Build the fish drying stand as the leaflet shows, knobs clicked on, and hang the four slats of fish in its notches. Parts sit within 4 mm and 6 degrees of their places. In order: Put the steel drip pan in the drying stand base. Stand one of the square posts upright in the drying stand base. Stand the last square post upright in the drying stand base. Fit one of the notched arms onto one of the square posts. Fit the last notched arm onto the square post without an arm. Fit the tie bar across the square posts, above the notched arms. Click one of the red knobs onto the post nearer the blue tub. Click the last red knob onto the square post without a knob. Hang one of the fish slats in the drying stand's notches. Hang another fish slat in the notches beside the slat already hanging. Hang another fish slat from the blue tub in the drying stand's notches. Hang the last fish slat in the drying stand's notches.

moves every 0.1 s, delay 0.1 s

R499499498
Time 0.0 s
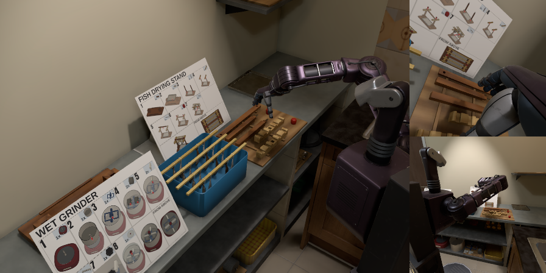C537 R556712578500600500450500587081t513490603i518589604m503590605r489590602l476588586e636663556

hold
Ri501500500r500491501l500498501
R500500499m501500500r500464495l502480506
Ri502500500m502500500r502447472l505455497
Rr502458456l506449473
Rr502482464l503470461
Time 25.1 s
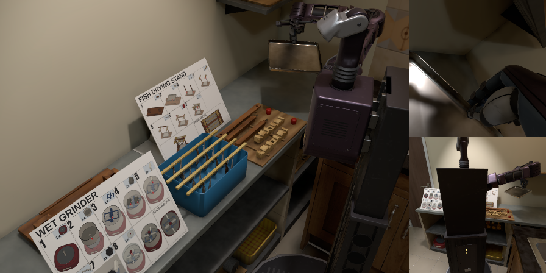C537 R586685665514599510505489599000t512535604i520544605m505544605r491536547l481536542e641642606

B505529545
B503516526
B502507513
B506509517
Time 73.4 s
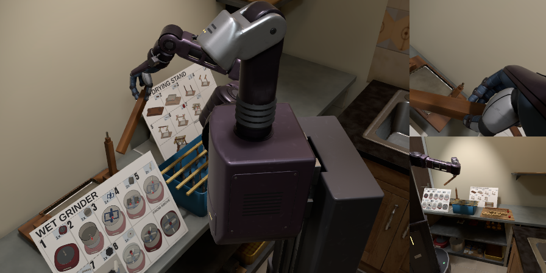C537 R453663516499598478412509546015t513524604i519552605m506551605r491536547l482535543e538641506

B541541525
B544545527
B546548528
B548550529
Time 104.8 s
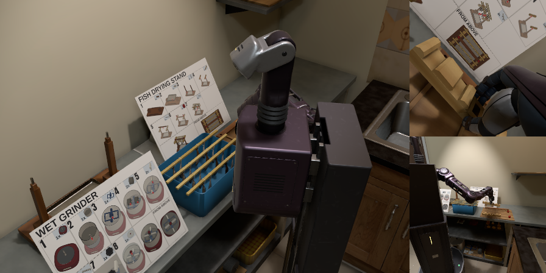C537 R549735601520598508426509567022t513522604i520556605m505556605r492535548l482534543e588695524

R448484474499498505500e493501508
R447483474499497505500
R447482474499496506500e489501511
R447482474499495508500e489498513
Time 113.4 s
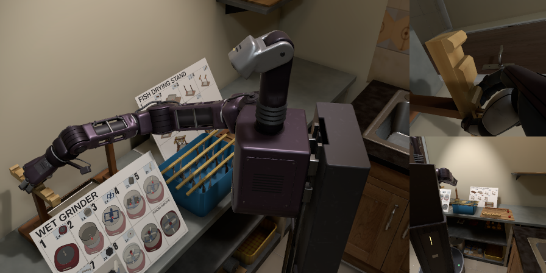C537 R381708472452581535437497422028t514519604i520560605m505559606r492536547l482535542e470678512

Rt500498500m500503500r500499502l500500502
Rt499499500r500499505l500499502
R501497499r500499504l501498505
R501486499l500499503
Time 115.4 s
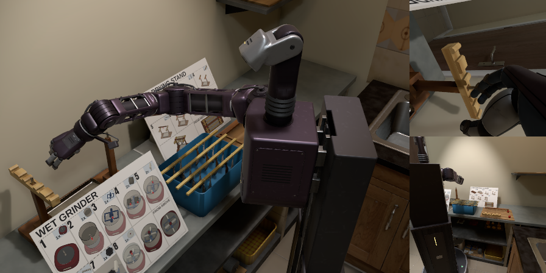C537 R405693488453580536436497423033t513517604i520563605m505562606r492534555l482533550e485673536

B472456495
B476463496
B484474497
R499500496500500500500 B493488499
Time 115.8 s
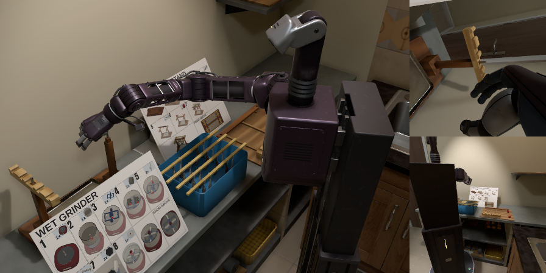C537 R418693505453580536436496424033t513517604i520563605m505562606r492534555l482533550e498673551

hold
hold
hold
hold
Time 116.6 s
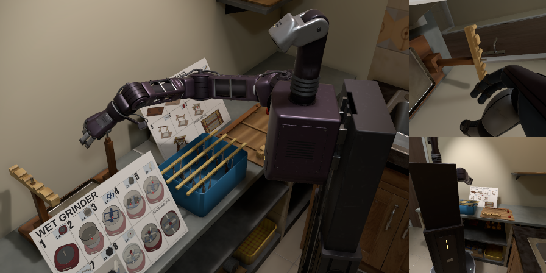C537 R417694505453581536436496424033t513517604i520563605m505562606r492534555l482533550e499673552

hold
hold
R509502508499503500500
R518506518498507500500
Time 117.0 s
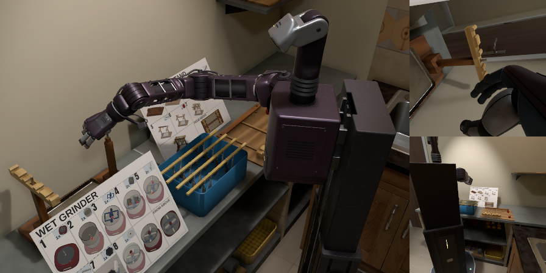C537 R418694506454581536435496424033t513517604i520563605m505562606r492534555l482533550e500674553

R528509529497511499500
R534511536497514499500
R538512539497516499500
R540513538497516499500
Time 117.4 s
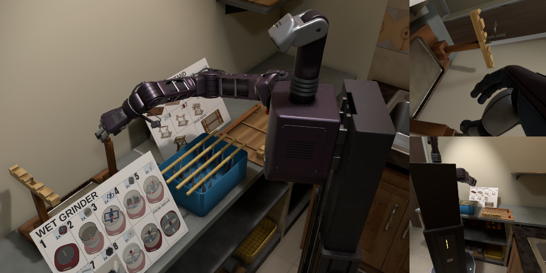C537 R431698520461583540422494438033t513517604i520563605m505562606r492534555l482533550e511678564

R540512537497516499500
R541513537497516499500
R543513535497515499500
R544513534497515499500
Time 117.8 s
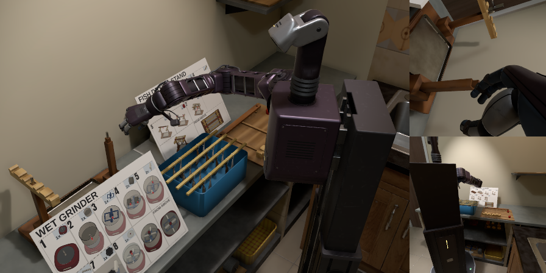C537 R448704536471585544410492456033t513517604i520563605m505562606r492534555l482533550e526679575

R544513533497515498500
R545513532497516498500
R545512531497515499500
R546513530498515499500
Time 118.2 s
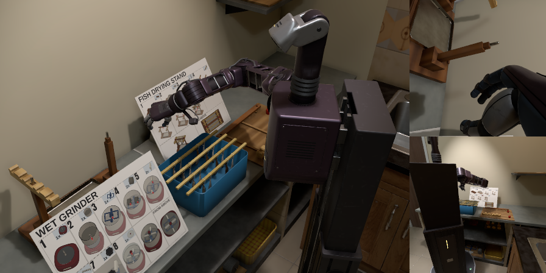C537 R464709548481587545404492475033t513517604i520563605m505562606r492534555l482533550e540677582

R547513529498515499500
R547513528498515499500
R548513528498515499500
R548513527497515498500
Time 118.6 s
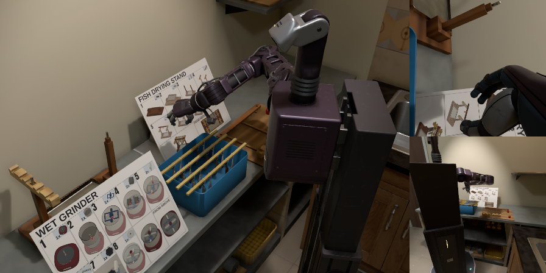C537 R483714560490589545400492495033t513517604i520563605m505562606r492534555l482533550e557667587

R548514526497514498500
R548515525497514499500
R549516524498514499500e523463496
R549516522498513499500
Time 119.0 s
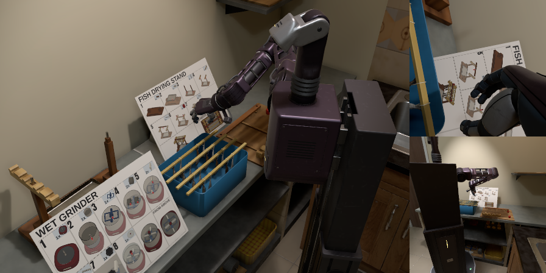C537 R506721572501591542402493517033t513517604i520563605m505562606r492534555l482533550e572647588

R550517521497513499500
R550517519497513499500
R551518518498513499500
R551518517498512499500
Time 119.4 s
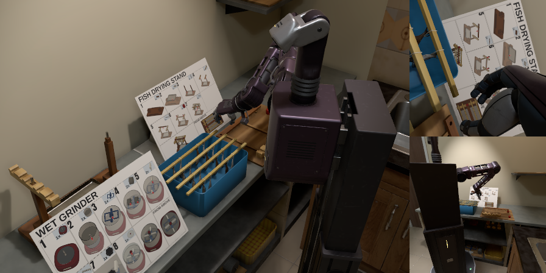C537 R524727580508592538406495533033t513517604i520563605m505562606r492534555l482533550e577638586

R551519515497511499500
R551519514497511500500
R551520512498511500500
R553520511498511499500
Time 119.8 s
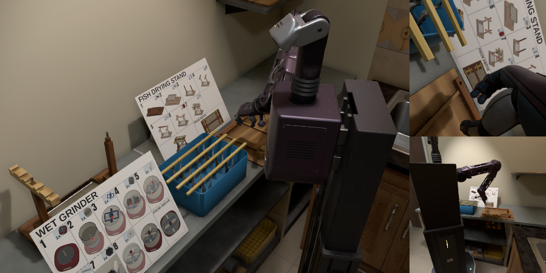C537 R546735586514594533412496547033t513517604i520563605m505562606r492534555l482533550e580634585

R552520509498510499500
R550520509497509500500
R541517507498508500500
R530512504499506499500
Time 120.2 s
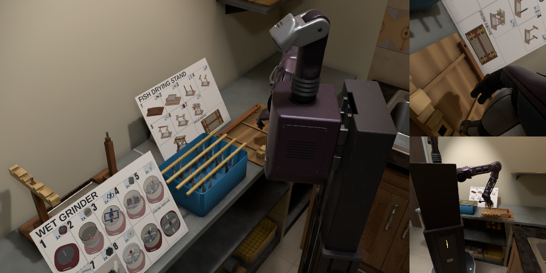C537 R567743590518595527419498559033t513517604i520563605m505562606r492534555l482533550e581638585

R516507501
R505502500
hold
hold
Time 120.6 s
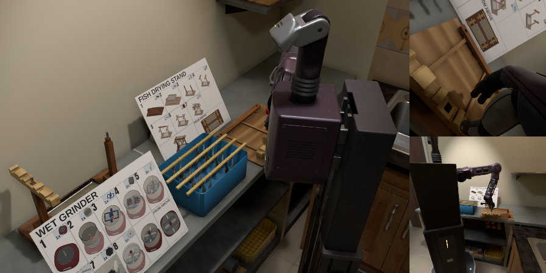C537 R573746591519595526421499562033t513517604i520563605m505562606r492534555l482533550e580641586

hold
R499500499
R499501499
R498507499499500500500
R497513499
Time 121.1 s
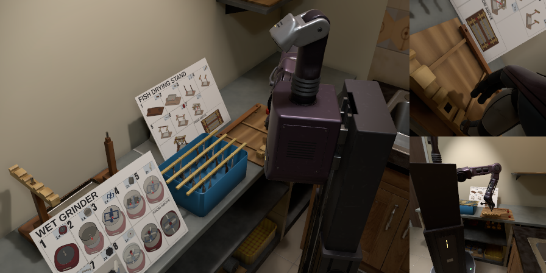C537 R573747591520595526421500562033t513517604i520563605m505562606r492534555l482533550e580642586

R496518499499500501500
R496519499
R497518499499500500500
R498517499
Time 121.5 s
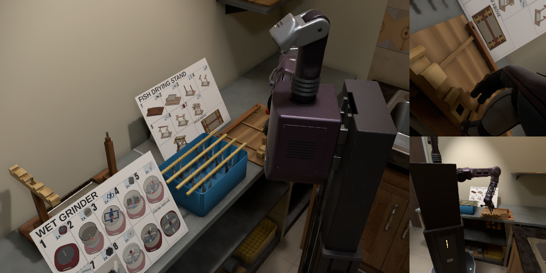C537 R572755591519595524421500562033t513517604i520563605m505562606r492534555l482533550e578649587

R498516499
R499515499
R500509499
R500503499
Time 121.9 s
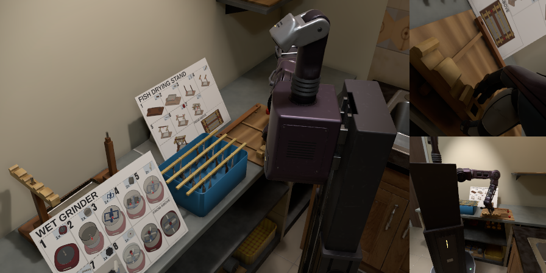C537 R571760591519595524421500562033t513517604i520563605m505562606r492534555l482533550e576654588

R499500499
Rt500505500i500495500m501494500
hold
Ri500494500m500494500
Rt500504500i500494500m500494500
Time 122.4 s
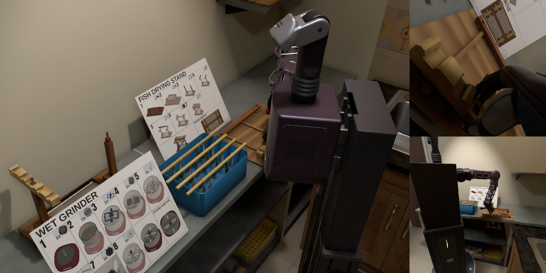C537 R571761591519595524421500562025t513520604i520558605m506558606r492534555l482533550e576656588

Rt500499500i500494500m500499500
Rt500503500i499499500m500498499
Rt500509498i499498499m500497498r500500499l500500499
Rt501514496i499497498m499494497r500500497l500500498
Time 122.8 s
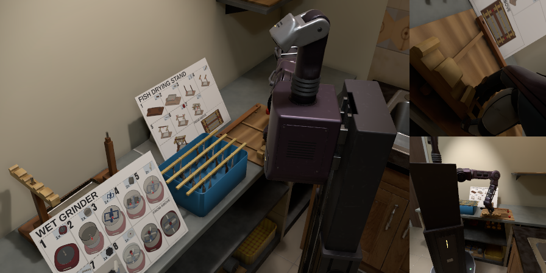C537 R571760591519595524421500562024t513519605i520555606m506556606r492534555l482533550e576655588

R500499499i499495498
R499492499t501513497i499493498m500492498l500500498
R499483499r500500498l501500498
R499473499m500493498r500500498
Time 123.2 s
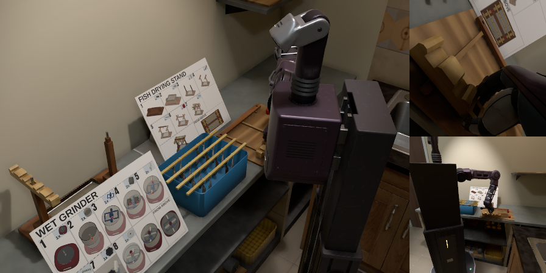C537 R571760591519595524421500562022t513522604i520556605m505555605r492534553l482533548e576655588

R499468499r500500498l500500498
R500471499
R500479499r499500498l500500498
R499488499
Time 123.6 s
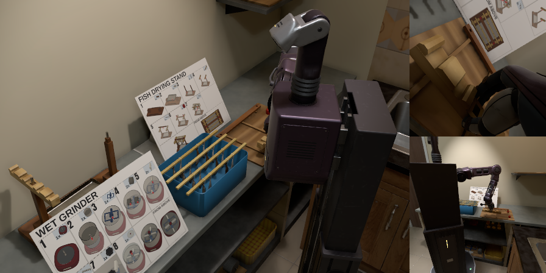C537 R572747591519595524421500562022t513521604i520555605m505555606r492534550l482533546e580641586

Rr500500498l500501498
hold
hold
Rt500513497r500501499l500501499
hold
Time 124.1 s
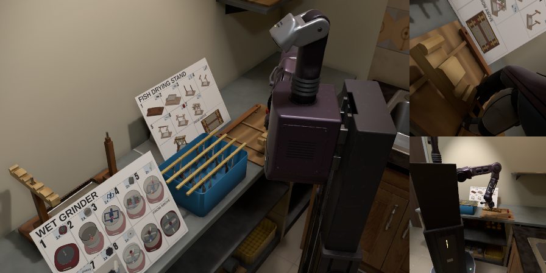C537 R571746591519595524421500562022t513521604i520555605m505555606r492534548l482534543e580640586

R498500499
hold
Ri500494499r499501499
hold
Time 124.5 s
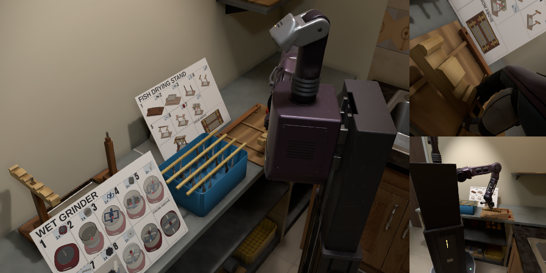C537 R571746591519595524421500562022t513521604i520555605m505555606r492535547l482535543e580640586

hold
R489492496498497502500
R478484492495494505500
R466476488492490507500
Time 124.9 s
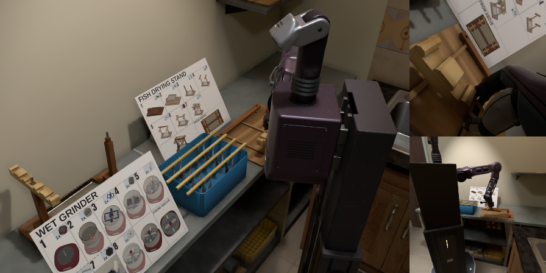C537 R569744590517596523420500560022t513521605i520555606m505555606r491536547l482535543e580639585

R458472485489487508500
R454471484489485509500
R453471484489484509500
R453472483490484508500
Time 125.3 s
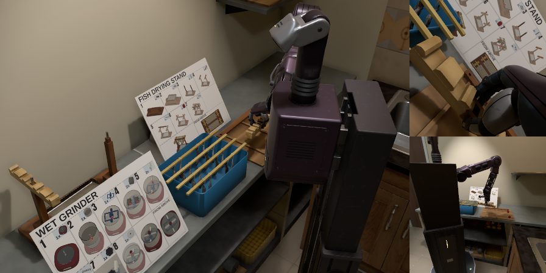C537 R552733584503599511411498545022t512521605i520555606m505555606r491536547l482535543e583627581

R452473483491484508500
R451474482491483508500
R451474482492483508500
R451474481493482507500
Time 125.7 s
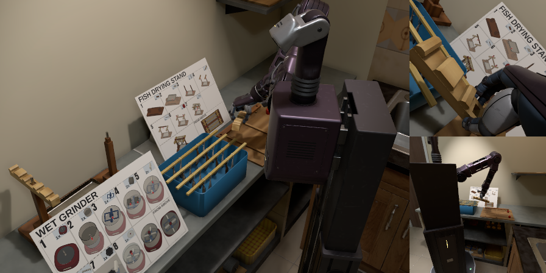C537 R530721576490599495402491520022t512521605i520555606m505555606r491536547l482535543e588621577

R450474480494482507500
R449474480495481506500
R449474479496481506500t502513496
R450474479497481505500e485521513
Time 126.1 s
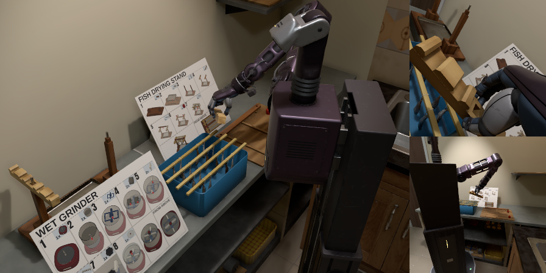C537 R510711568485598485401484495021t512521604i520555606m505555606r491536547l482535543e589628580

R449474478498481505500e477520515
R449476477500481505500
R449477477501482505500
R448478475503481505500
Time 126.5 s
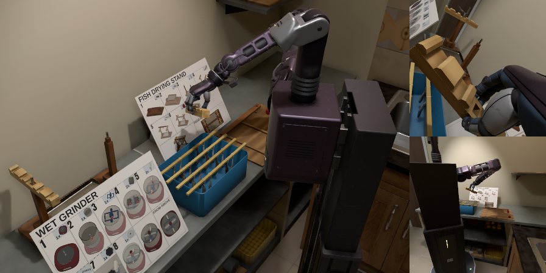C537 R492702561484597480406479472021t513521604i520555606m505555606r491536547l482535543e581634584

R448478475504482505500
R449480477505483505500
R449481477507484504500e443574497
R448483476509485504500e431558487
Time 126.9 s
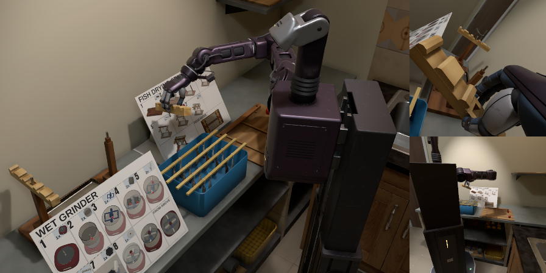C537 R469693551483597482419476446021t513521604i520555606m505555606r491536547l482535543e558664588

R447484473511486503500e426536480
R447488472512487503500e428520475
R447490471513489503500e433507472
R448493471514491504500e441491473
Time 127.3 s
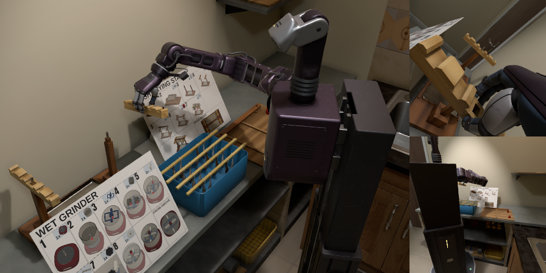C537 R447688541481598495431483429021t513521604i520555606m505555606r491536547l482535543e529673578

R449497471515492504500
R450504472516494504500
R454512473516497504500
R467519479512499504500
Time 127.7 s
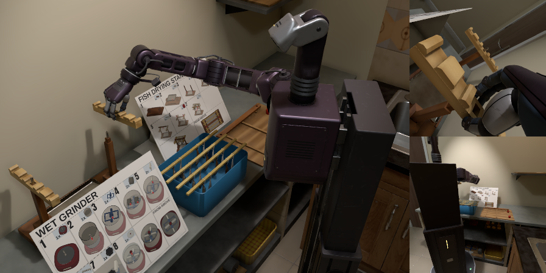C537 R429688532477597511438495422021t513521604i520555606m505555606r491536547l482535543e512670568

R482521487507499503500
R494515495
R500507499501500501500
R501502499
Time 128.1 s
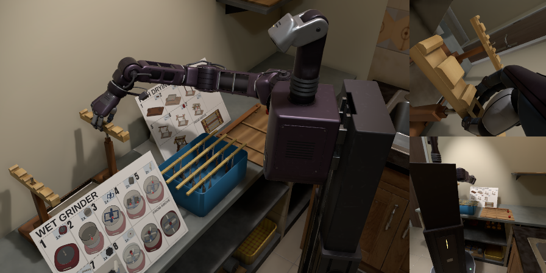C537 R421695528474595520439500421021t513521604i520555606m505555606r491536547l482535543e505671561

hold
hold
hold
R502499499
R503499499
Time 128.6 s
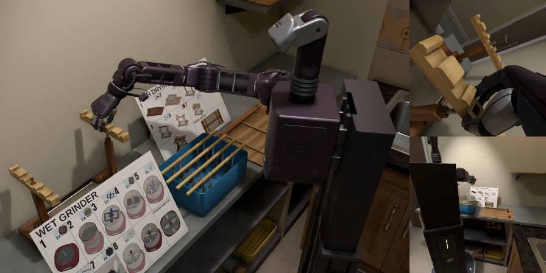C537 R421695527474595520439500421021t513521604i520555606m505555606r491536547l482535543e505671561

R503499499
hold
hold
Rt500512497
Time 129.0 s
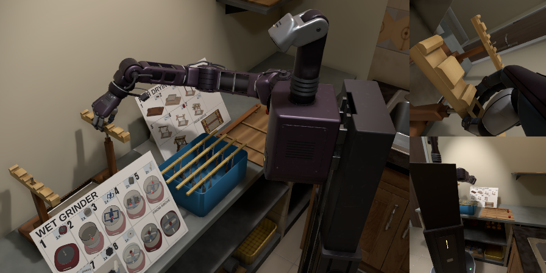C537 R422695528474595520439500421021t513521604i520555606m505555606r491536547l482535543e505671561

hold
R502500498
R504503497500499500500
R504509498500498500500
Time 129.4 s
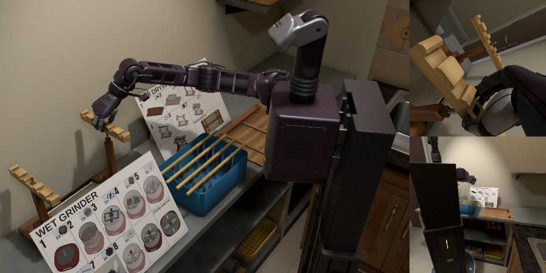C537 R422696527474595520439500421021t513521604i520555606m505555606r491536547l482535543e505672561

R503514498
R501516499
R501514499
R501512499
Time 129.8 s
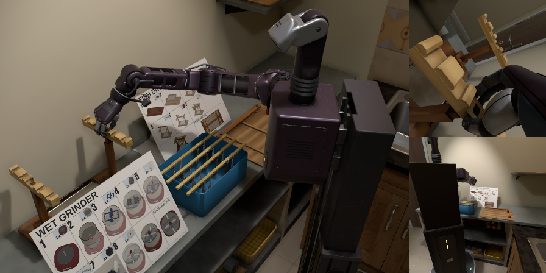C537 R423702527474595519440500420021t513521604i520555606m505555606r491536547l482535543e506675561

R501509499
R501506499
hold
R501500498
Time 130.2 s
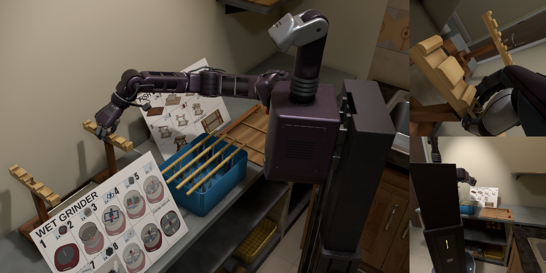C537 R423705527474595519440500420021t513521604i520555606m505555606r491536547l482535543e507676561

hold
hold
R501505499
R501510499t501509498i499495498m500495498
R501508499t500503500i500498500m500498500
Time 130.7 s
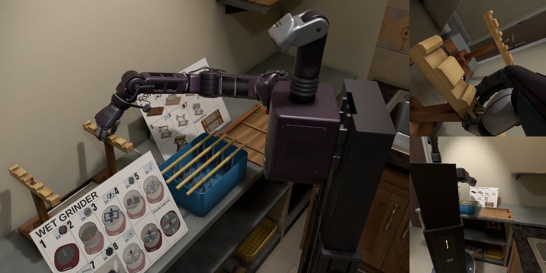C537 R423707527474595519440500420022t513521604i520555605m506555606r491536547l482535543e507677561

Rt500499500i500501500m500501500
Rt500497500i500504500m500504500
R501500499t500496500i500505500m500505500
Rt500495500i500506500m500507500r500500503l500499503
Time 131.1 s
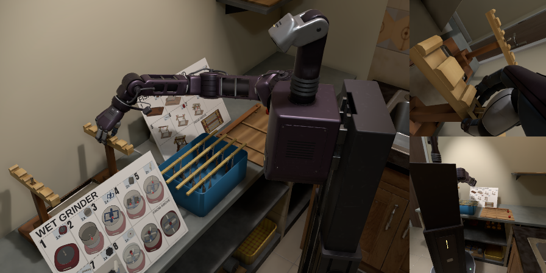C537 R423708527474595519440500420028t513518604i520559606m506559606r491536547l482535543e507678561

Rt500499500m500504500r500499503
Rm500502499r500498506l501498505
R501497499r500500504l500500503
R501486499i499500500r500500503l500500502
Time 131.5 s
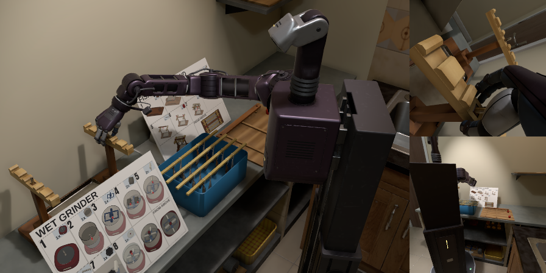C537 R423708527474595519440500420034t513516604i521563606m506562605r491534552l482533547e507678561

R503474500t500502500i499498500m500499500r500500503l501500503
R511467507500503500500t500501500i500499500r500500502l501500501
R521470516498507499500l500500501
R533486526496511498500r500499501l500500501
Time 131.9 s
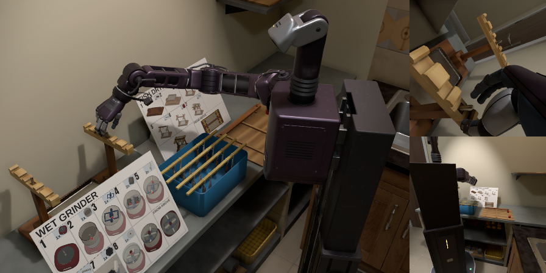C537 R427697530475595520437499423032t513517604i520562606m506562605r491534555l482533549e510673565

R541503532496513498500
R544513536496514498500
R544514536495514499500
R544514536494514499500
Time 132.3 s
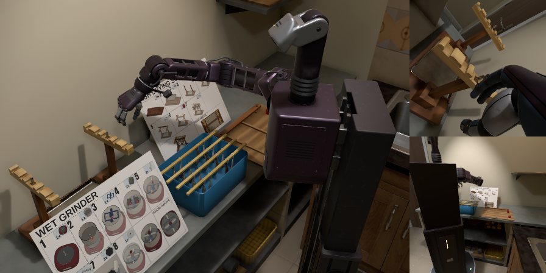C537 R441699543480596518425497435032t513517604i520562606m506562605r491533556l482533550e523674575

R543514535494514499500e555487525
R539513532494513499500e550489518
R533512528494512499500e543504509
R530513527495512500500e540517502
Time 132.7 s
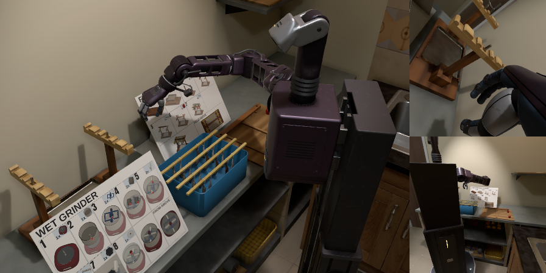C537 R459705558484598512413492452032t513517604i520562606m506562605r491533556l482533550e548672585

R530514528495512500500e540522498
R532514530494512500500e542516497
R534515531493513500500e543517494
R536517534492515501500e544522489
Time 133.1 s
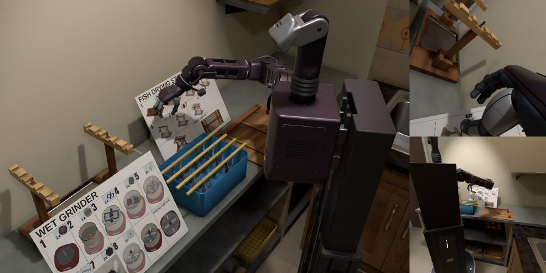C537 R470710569485599507407488466032t513517604i520562606m506562605r491533556l482533550e561678585

R538520537491516501500e544527483
R540521539491517501500e542526480
R541521540491517501500e538524478
R542522540491518501500e533521478
